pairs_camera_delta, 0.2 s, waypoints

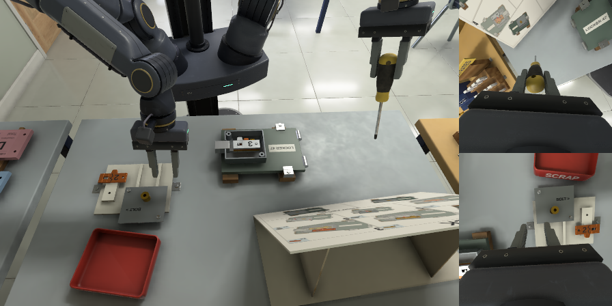R -149 42 593, -4 83 55, -100 -1 -7, 35. L 328 -171 534, 18 82 55, -75 -25 61, 33. Base. Camera 582, -2 -58 -82

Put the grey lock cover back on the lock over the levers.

R: position x=-28 y=+13 z=-7 rotation rx=-3.0 ry=+9.4 rz=+10.2 | L: position x=+1 y=+0 z=+0 rotation rx=-0.1 ry=+0.0 rz=+0.0 grip=-10 | base forward=+0 left=+0 turn_left=+0.0
